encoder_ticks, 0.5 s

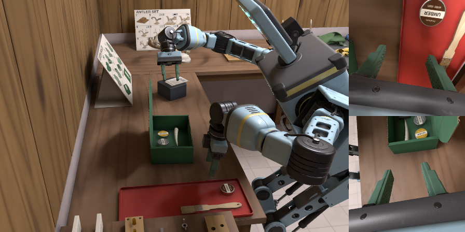R joints 129 46 -83 76 -50 86 -66, 580 -212 199, -11 66 -74, 99 15 -1, 48. L joints 145 66 -107 129 -88 84 -117, 434 291 92, 14 0 -99, -3 100 0, 69. Torso joints 321. Base. Camera 550 1204 791, 1 -87 -49, -100 -1 1
3517,2575,1108,2910,1481,3028,1301,48,3701,2802,831,3513,1048,2998,720,69,321,0,0,2048

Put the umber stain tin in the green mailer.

3516,2575,1107,2910,1480,3028,1301,49,3690,2926,830,3634,1020,3020,717,69,322,0,0,2048
